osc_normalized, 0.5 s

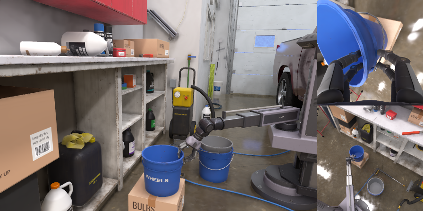R 668 601 407, 49 19 -85, -79 -31 -53, 31, tips 18 -23 146, 18 24 146, -18 24 147, -18 -24 147. Camera 344 1792 1004, 37 -90 -22, -92 -39 2

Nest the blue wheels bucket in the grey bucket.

[0.000, 0.000, 0.000, 0.000, 0.000, 0.000, 0.66, 0.000, 0.025, 0.000, 0.000, -0.031, 0.000, 0.000, -0.046, 0.005, 0.000, 0.030, 0.000]
